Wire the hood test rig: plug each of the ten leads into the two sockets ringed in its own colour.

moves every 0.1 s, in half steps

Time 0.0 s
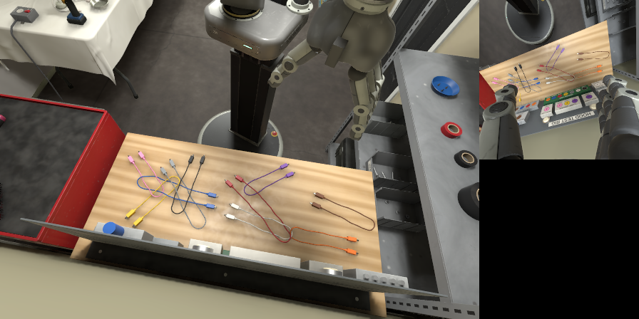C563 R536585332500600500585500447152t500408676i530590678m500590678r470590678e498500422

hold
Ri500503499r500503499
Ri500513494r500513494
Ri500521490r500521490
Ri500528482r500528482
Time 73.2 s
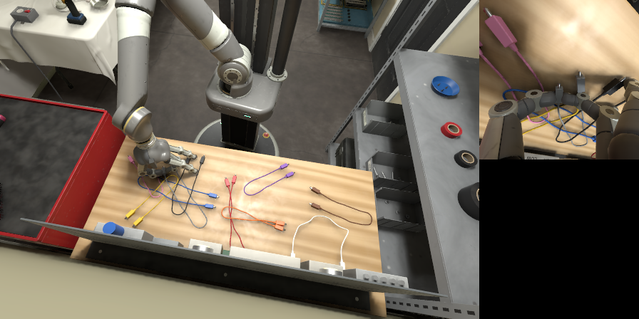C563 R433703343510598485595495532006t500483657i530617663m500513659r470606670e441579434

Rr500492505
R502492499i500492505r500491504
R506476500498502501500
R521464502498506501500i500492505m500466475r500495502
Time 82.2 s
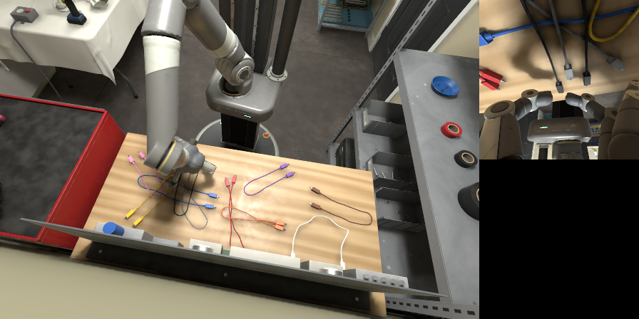C563 R465694352519590540413496549020t500477658i530623659m500521660r470624657e460575405

R501508502501502498500
R501516504503504497500
R500524506506504498500
R502528508506504498500
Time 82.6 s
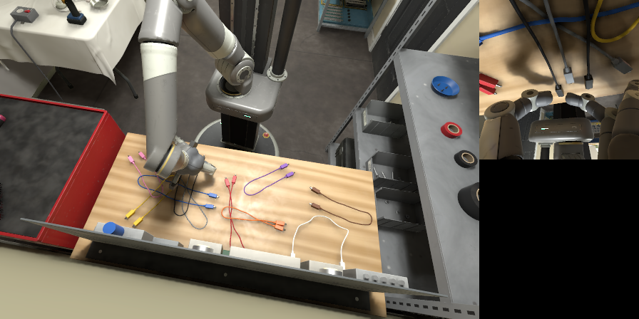C563 R465698354521588543414496551020t500477658i530623659m500521660r470624657e457576402

R502524506
R499518504501502498500
R499514504
R501510502
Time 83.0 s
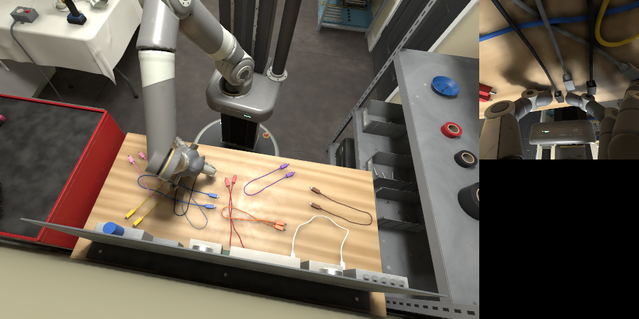C563 R466702354522587544415496552020t500477658i530625657m500521660r470624657e455578400

Ri500499501
R500506500499500498500
Rm500500501
Ri500498501
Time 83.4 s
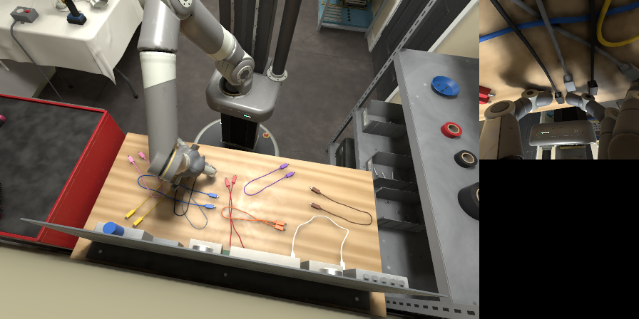C563 R466702354521587544415495552020t500477658i530625657m500521660r470624657e456578400

hold
hold
Ri500496503
Ri500496503
hold
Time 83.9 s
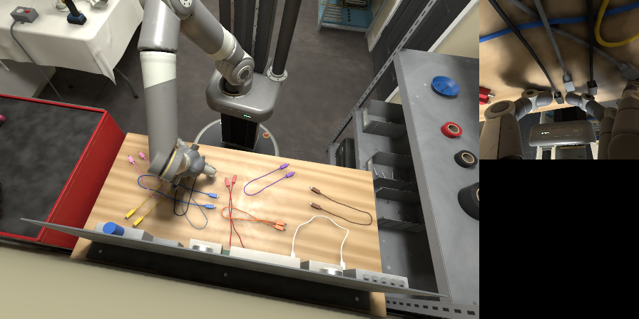C563 R465702354520588544415494552020t500477658i530623659m500521660r470624657e456578400

Ri500496502
Ri500502496
Ri500503496
Rt500504500i500503497m500495500
Rt500505500i500502498
Ri500501499m500494500
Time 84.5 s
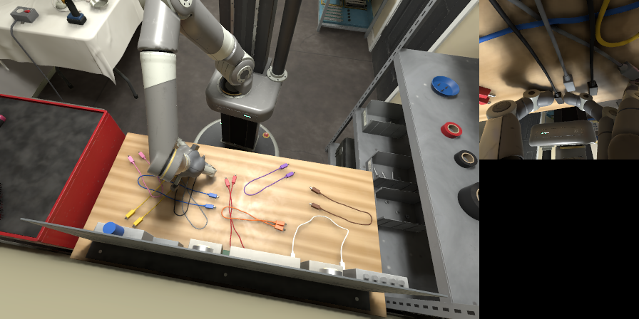C563 R466702354521588544415494552013t500480658i530624657m500517661r470624657e456578400

Rt500504500m500494500
Rt500503500m500494500
Rt500502498m500494496r500499501
Rt500510493i500497503m500481487r500494505
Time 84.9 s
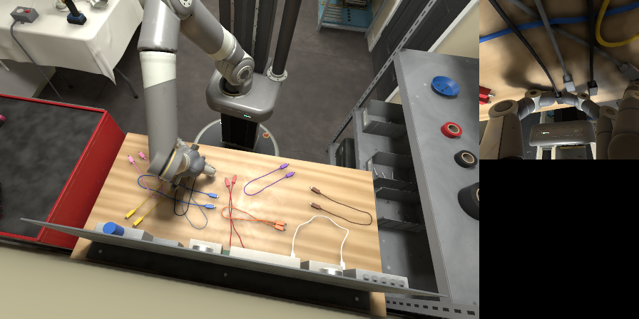C563 R466702354521587544415494552008t500482658i530624657m500514661r470624657e456578400

Rt500518488i500493506m500471477r500493506
Rt500520486i500490509m500469475r500492506
Rt500522486i500490508m500468477r500492506
Rr500492506
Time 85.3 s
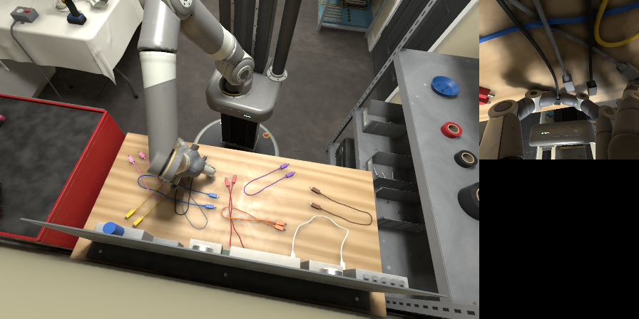C563 R465702354520588544415494552005t500483658i530622659m500511659r470615665e456578400

Ri500488509r500492505
R502504501t500522484i500487510m500468476r500492505
R500500500500500500500i500487510r500492505
Rr500492505
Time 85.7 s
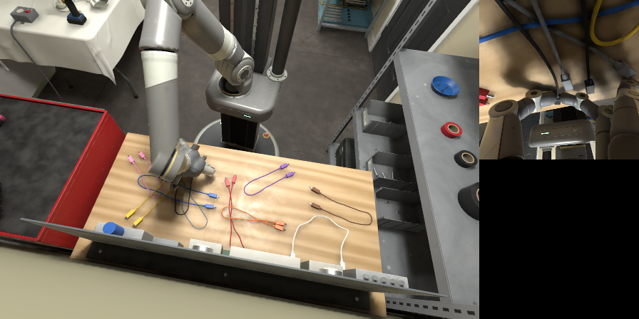C563 R465701354517588545415490552005t500483658i530614666m500511660r470606671e457578400

Rr500492505
Rr500492504
Rt500520486i500498502m500472480r500496502
Rt500509495i500499501m500487493r500501499
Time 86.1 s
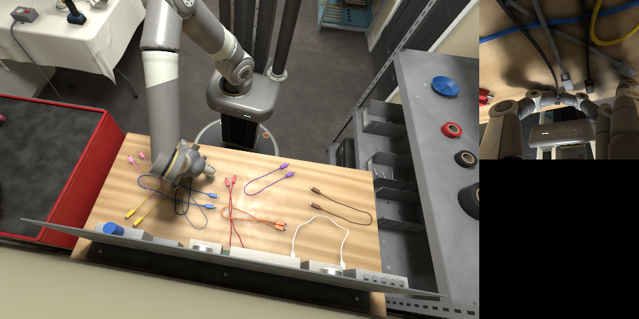C563 R465701354517588545415490552005t500483659i530614666m500511660r470598675e457578399

Rt500499500i500501500m500500501r500505498
Rt500498500m500502500
Rt500496500i500498501m500503500
Rt500495500i500498501m500505499
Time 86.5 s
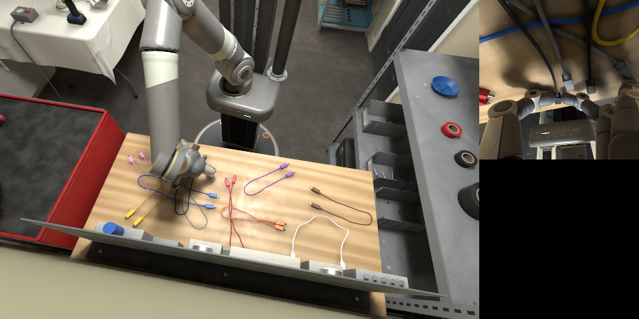C563 R465701354518588545415491552009t500481658i530616664m500513660r470603673e457578399

Rt500494500i500502498m500508500r500509494
Rt500496500i500507495r500512492
Rt500498499i500506495r500514491
Ri500514487r500514490
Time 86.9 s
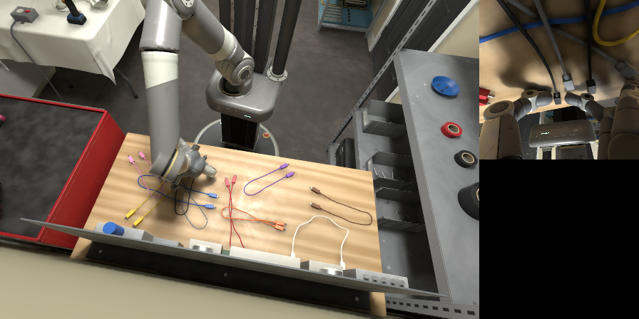C563 R465702354518588544415492552020t500477658i530619662m500520660r470615665e457578399

Ri500508492r500510492
Rt500501500i500507493r500507494
Rr500504496
Ri500502498
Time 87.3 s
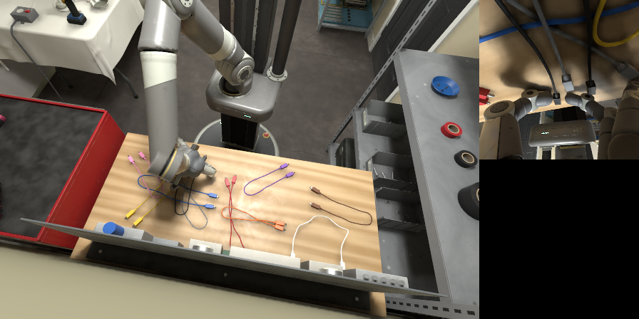C563 R465702354520588544415493552020t500477658i530623659m500520660r470622659e456578400

hold
Ri500503497r500504496
R503498503499498496500
R508496506500496494500
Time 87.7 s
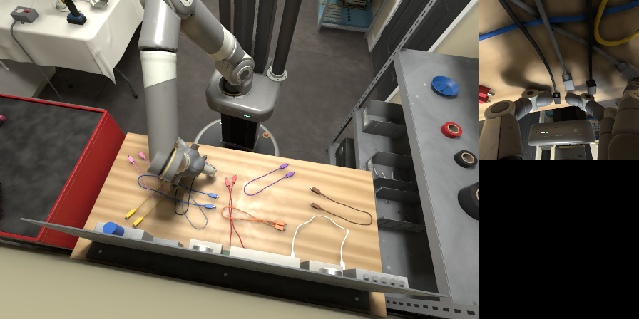C563 R466701355520587544414494551019t500477658i530623659m500520660r470621660e456578400

R508500506500496494500i500504496
R507508504
R506508505499498498500i500504496
Ri500504495
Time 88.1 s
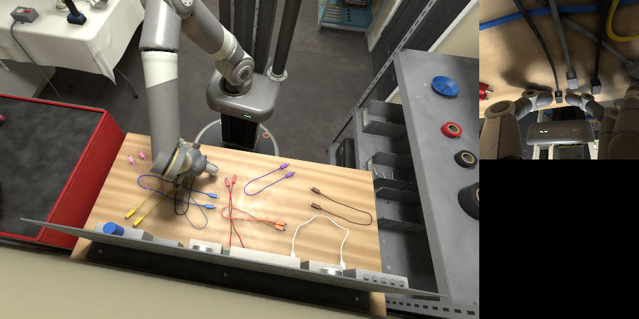C563 R467702356520587545413495549019t500477658i530626656m500520660r470622660e456578400

Ri500502497
R498504501i500502497
Ri500502497
Ri500501498
Ri500501498
Ri500501497
Ri500502496
Ri500504494
Ri500505493
Rt500502500i500502496m500497500r500503497
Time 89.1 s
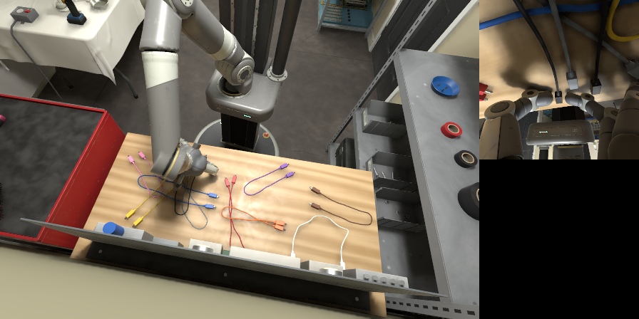C563 R467702356520587545413495549019t500478658i530626655m500520660r470622660e456578400

Rt500505500i500499500m500495500
Ri500499501m500495500
R500502500i500499501m500495500
Rt500503500i500499501m500495500
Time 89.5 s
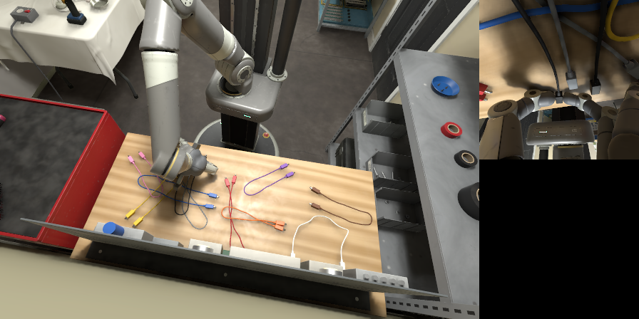C563 R467702356520587545413495549011t500481658i530626656m500516660r470621661e456578400

Rt500501499m500496498
Rt500509494i500496504m500483489r500501499
Rt500517488i500492507m500472479r500497502
Rt500520486i500489509m500469475r500494505
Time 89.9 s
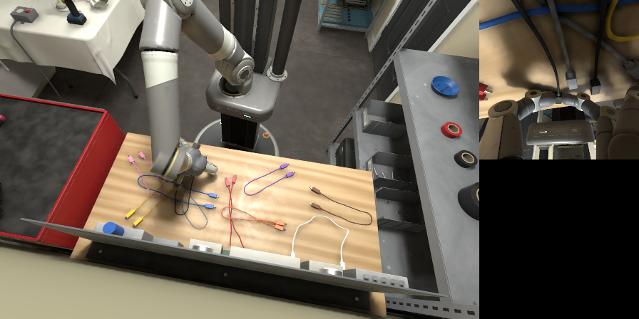C563 R467702356520587545413495549007t500483656i530625656m500513659r470619662e456578400

Rt500519488m500470477r500493505
Rt500520488i500488510m500468477r500495504
Ri500487510r500496503
Ri500487510r500494504
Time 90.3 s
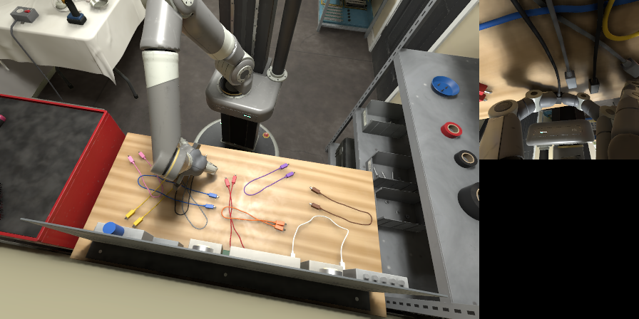C563 R466702356519587545413493549006t500484656i530621660m500513659r470611668e457578400

Rm500467476r500497502
Ri500502498r500508494
Ri500506495r500513490
Ri500508493r500513490
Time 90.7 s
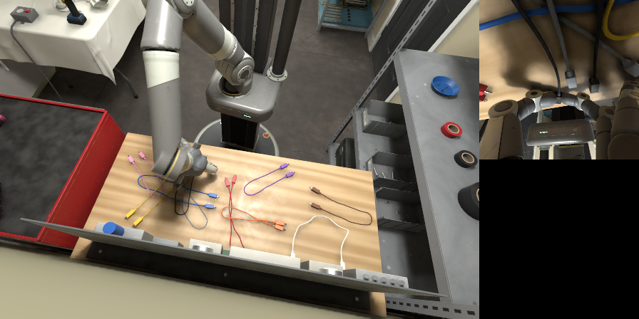C563 R467702356519587545413493549006t500484657i530621660m500513660r470614666e457578400

Ri500508493r500511490
Ri500503497r500508493
Ri500495505
Ri500492507
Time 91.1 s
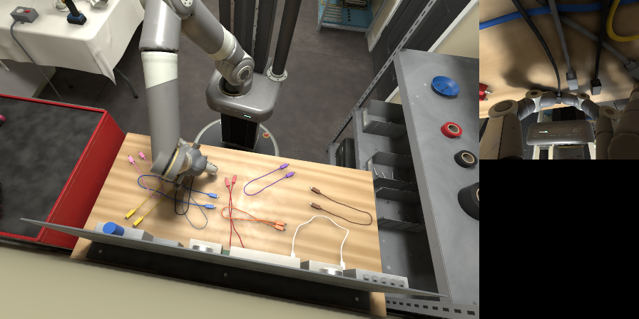C563 R467702356521587545413495549006t500484657i530628654m500513660r470626656e456578400

hold
hold
hold
R502488499
R502474499
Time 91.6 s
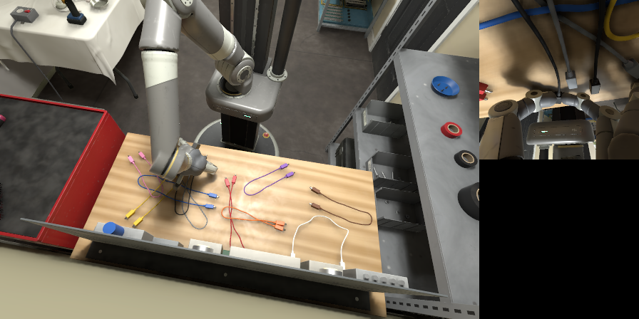C563 R467701356520587545413495549006t500484657i530623658m500513660r470626655e457578400

R501466502i500495505
R500468500
R500480500
Ri500502499
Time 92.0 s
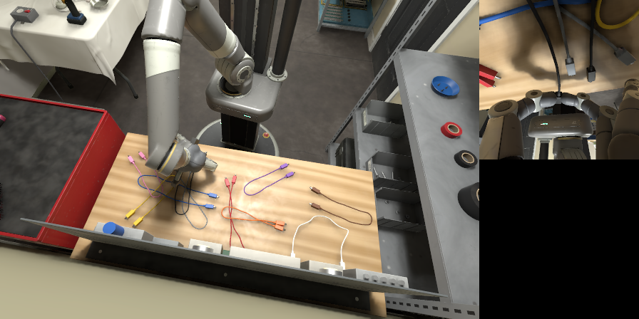C563 R467695356521587544413496549006t500484657i530619662m500513660r470626655e460575403

Ri500503497
hold
hold
R501476498498486501500
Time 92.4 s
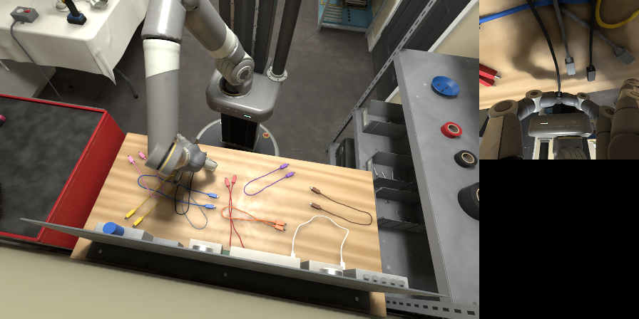C563 R467695356521587544413496549006t500484657i530618663m500513660r470626655e459575403

R505448496492470502500
R511422495488456503500
R513406494486446502500e564464550
R514400492485442500500
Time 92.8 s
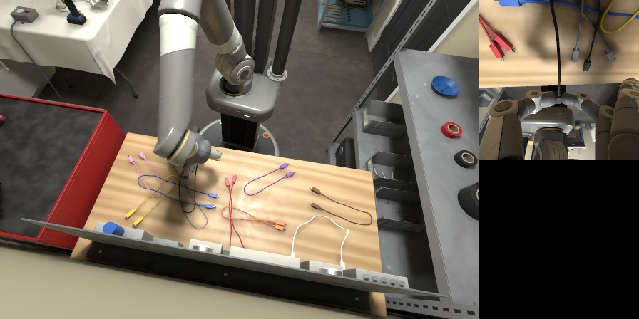C563 R468679354506591541402498520006t500484657i530617664m500513660r470626655e471568412

R517402493487442498500
R522404491489440497500
R526408490488440495500
R531412491490442493500
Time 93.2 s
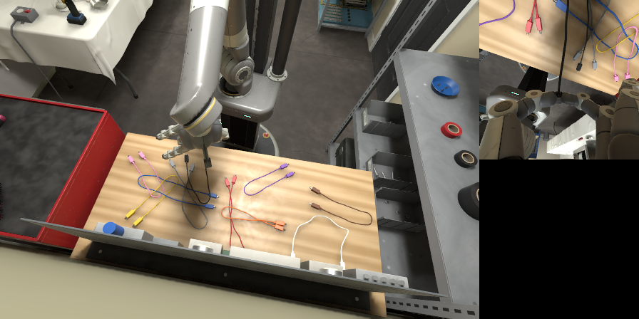C563 R473658352492595530403500474006t500484657i530617664m500513660r470626655e490562425

R535416492491442492500
R543424490493442492500
R553430489493440492500
R568440489495440491500
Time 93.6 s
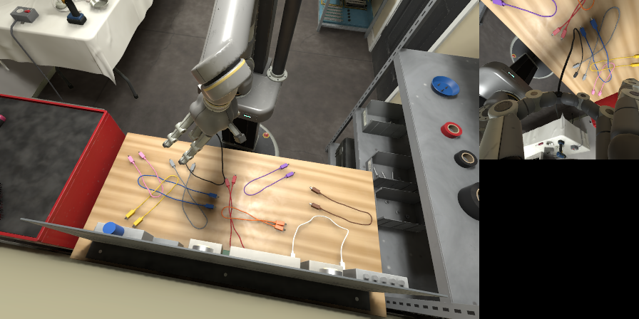C563 R482640350486597518425502434006t500484657i530617664m500513660r470626655e505562434

R580452489500442492500
R590474488503446495500
R599492488503452497500
R604506491503454497500e496500493
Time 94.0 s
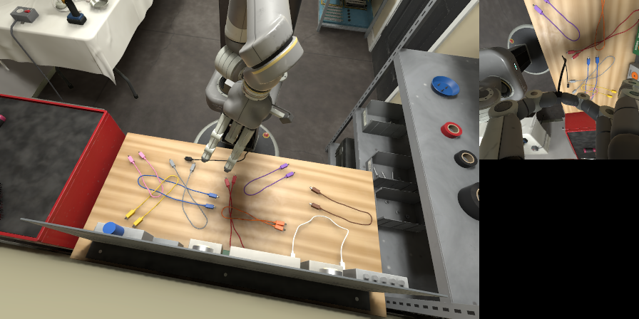C563 R502634347483598512459505409006t500484657i530617664m500513660r470626655e507562437

R604514491503456497500
R602522493502456499500
R602528493502456499500
R601532496503458497500
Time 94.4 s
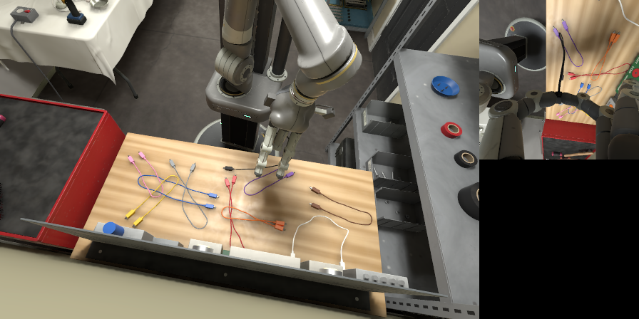C563 R525638346480598508492507401006t500484657i530617664m500513660r470626655e501562430

R598538494503458497500
R594544496502458499500
R595548497502458499500
R593552496502458499500
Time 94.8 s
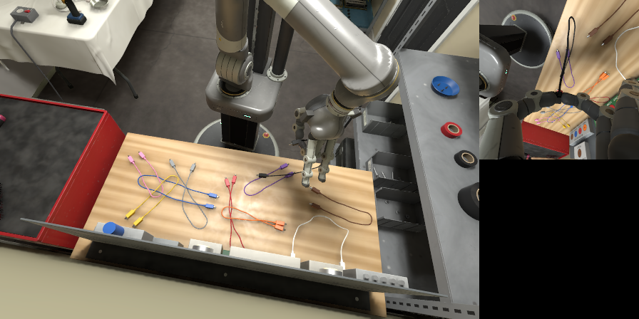C563 R547647345477597504525510404006t500484657i530617664m500513660r470626655e492565410

R590556495502458499500
R586560488502454501500e520540405
R581560477501450504500e534544409
R565560458497446505500e541544426
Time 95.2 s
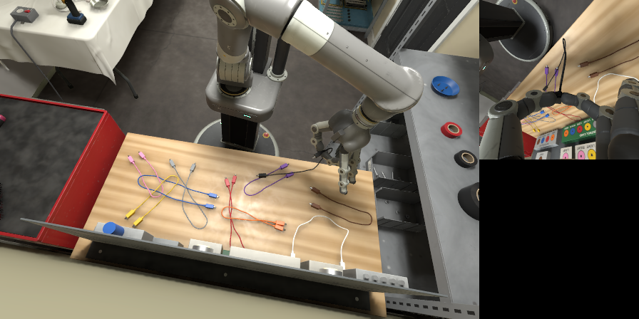C563 R566660342475597498557513419006t500484657i530617664m500513660r470626655e498574389

R547558440494442508500e539540441
R518550424493442510500e525532457
R493540410489446512500e508522471
R473530406486452510500
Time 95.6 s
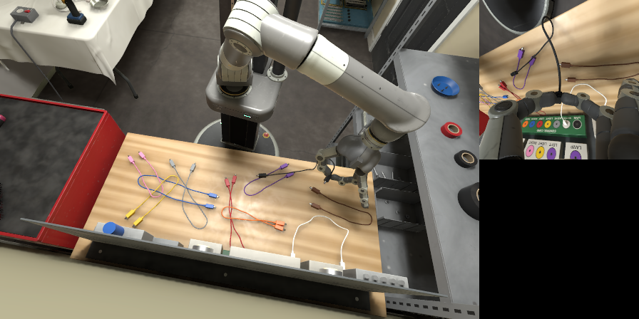C563 R572671326471594482585516449006t500484657i530617664m500513660r470626655e504582378

R460522403486458508500
R455522403485462506500
R455524403485466506500e468512484
R458528404487472506500
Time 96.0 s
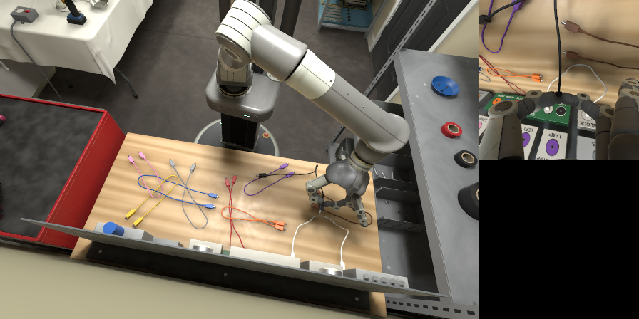C563 R564676305474590465595518475006t500484657i530617664m500513660r470626655e500584375

R460532403488476503500
R463538402490480503500
R469540407492486502500e483538461
R477536421496490499500
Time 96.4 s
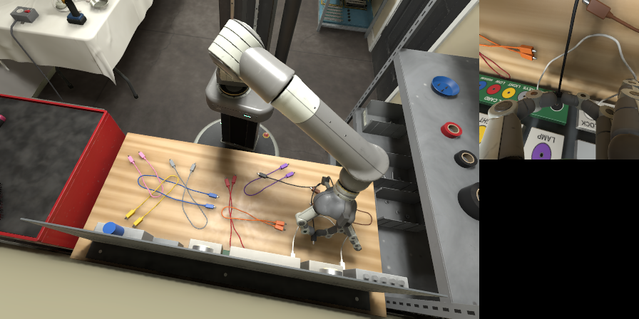C563 R558684284478587456597519488006t500484657i530617664m500513660r470626655e496591367

R481528443
R487514470496500501500
R493504490
hold
